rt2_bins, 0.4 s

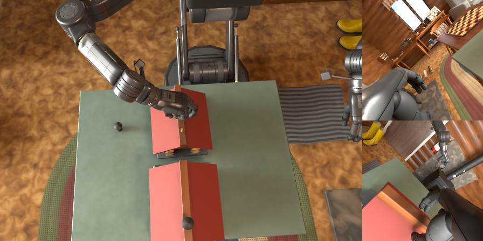R 485 -193 942, 19 18 -96, -1 98 18, 50, tips 15 15 124, 23 79 125, 7 79 126, -10 40 65, -22 39 58. L 575 340 933, 33 8 -94, -94 6 -33, 42, tips 14 -18 124, 24 -75 125, 6 -75 126, -10 -40 66, -21 -39 60. Base. Camera 854 -219 1850, -36 3 -93, 7 100 0

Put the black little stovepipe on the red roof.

0 126 119 149 128 129 120 122 128 128 128 128 128 128 128 128 128 128 128 128 128 128 129 128 128 128 128 128 128 143 128 128 128 128 128 128 128 128 128 128 128 128 128 128 128 128 128 128
